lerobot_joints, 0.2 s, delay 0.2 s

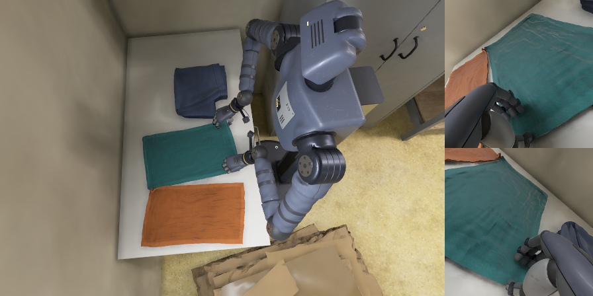R joints 13 54 -79 121 -17 -58 88, 310 -166 817, 2 8 -100, 99 12 3, 34, tips 15 22 124, 21 71 125, 4 71 125, -12 71 122, -27 73 109. L joints 19 31 -90 116 -20 -84 96, 289 46 817, 3 -7 -100, -100 -4 -2, 34, tips 15 -21 124, 21 -70 125, 4 -71 125, -12 -71 122, -28 -72 109. Torso joints 828. Base. Camera 355 384 2025, -2 -33 -94, -99 12 -2
{"right_j1.pos": 13.3, "right_j2.pos": 54.4, "right_j3.pos": -78.8, "right_j4.pos": 121.3, "right_j5.pos": -17.2, "right_j6.pos": -58.2, "right_j7.pos": 87.8, "right_grip.pos": 35, "right_thumb_x.pos": 14.9, "right_thumb_y.pos": 22.3, "right_thumb_z.pos": 124.4, "right_index_x.pos": 20.7, "right_index_y.pos": 71.0, "right_index_z.pos": 125.3, "right_middle_x.pos": 4.2, "right_middle_y.pos": 70.7, "right_middle_z.pos": 124.9, "right_ring_x.pos": -12.4, "right_ring_y.pos": 70.5, "right_ring_z.pos": 121.9, "right_little_x.pos": -27.5, "right_little_y.pos": 72.5, "right_little_z.pos": 108.8, "left_j1.pos": 18.6, "left_j2.pos": 30.9, "left_j3.pos": -89.6, "left_j4.pos": 116.2, "left_j5.pos": -19.7, "left_j6.pos": -83.7, "left_j7.pos": 95.7, "left_grip.pos": 36, "left_thumb_x.pos": 14.7, "left_thumb_y.pos": -21.5, "left_thumb_z.pos": 124.4, "left_index_x.pos": 20.9, "left_index_y.pos": -70.3, "left_index_z.pos": 125.5, "left_middle_x.pos": 4.1, "left_middle_y.pos": -71.3, "left_middle_z.pos": 125.0, "left_ring_x.pos": -12.5, "left_ring_y.pos": -70.8, "left_ring_z.pos": 121.9, "left_little_x.pos": -27.9, "left_little_y.pos": -72.0, "left_little_z.pos": 109.0, "t1.pos": 828.1, "forward.pos": 0.0, "left.pos": 0.0, "turn_left.pos": 0.0}

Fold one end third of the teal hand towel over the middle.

{"right_j1.pos": 14.0, "right_j2.pos": 54.0, "right_j3.pos": -78.5, "right_j4.pos": 120.5, "right_j5.pos": -16.1, "right_j6.pos": -57.7, "right_j7.pos": 87.2, "right_grip.pos": 22, "right_thumb_x.pos": 15.0, "right_thumb_y.pos": 28.2, "right_thumb_z.pos": 124.4, "right_index_x.pos": 20.7, "right_index_y.pos": 63.4, "right_index_z.pos": 125.3, "right_middle_x.pos": 4.2, "right_middle_y.pos": 63.7, "right_middle_z.pos": 125.7, "right_ring_x.pos": -12.4, "right_ring_y.pos": 61.4, "right_ring_z.pos": 121.9, "right_little_x.pos": -27.5, "right_little_y.pos": 65.1, "right_little_z.pos": 108.8, "left_j1.pos": 19.0, "left_j2.pos": 30.9, "left_j3.pos": -89.2, "left_j4.pos": 115.4, "left_j5.pos": -19.1, "left_j6.pos": -82.9, "left_j7.pos": 95.5, "left_grip.pos": 23, "left_thumb_x.pos": 14.9, "left_thumb_y.pos": -27.7, "left_thumb_z.pos": 124.4, "left_index_x.pos": 20.9, "left_index_y.pos": -62.8, "left_index_z.pos": 125.5, "left_middle_x.pos": 4.1, "left_middle_y.pos": -64.9, "left_middle_z.pos": 124.9, "left_ring_x.pos": -12.5, "left_ring_y.pos": -61.8, "left_ring_z.pos": 122.0, "left_little_x.pos": -27.9, "left_little_y.pos": -64.5, "left_little_z.pos": 109.0, "t1.pos": 827.6, "forward.pos": 0.1, "left.pos": 0.0, "turn_left.pos": 0.0}
